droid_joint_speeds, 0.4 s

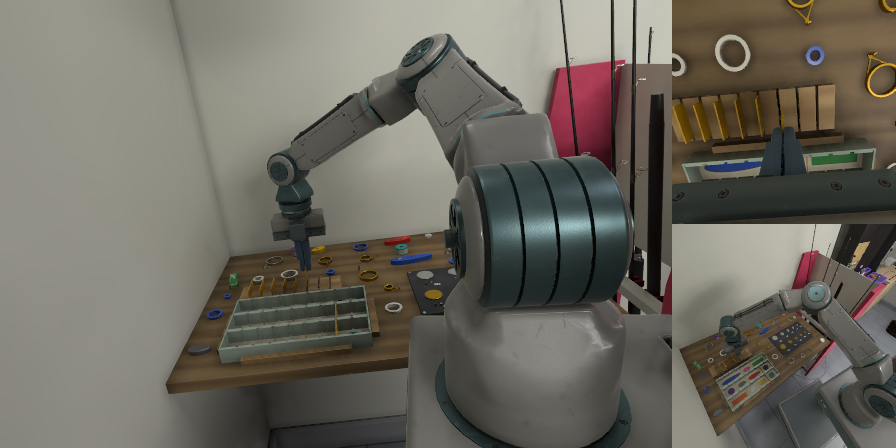R joints -94 -71 -124 82 -63 62 63, 413 -485 72, 0 0 -100, -98 -18 0, 1. Torso joints 536. Base. Camera 141 342 485, 21 -91 -35, -98 -18 -12

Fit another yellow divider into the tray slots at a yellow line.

[0.23, 0.23, -0.03, 0.71, -0.12, -0.29, 0.37, 1.00, 0.000, 0.000, 0.000, 0.000]
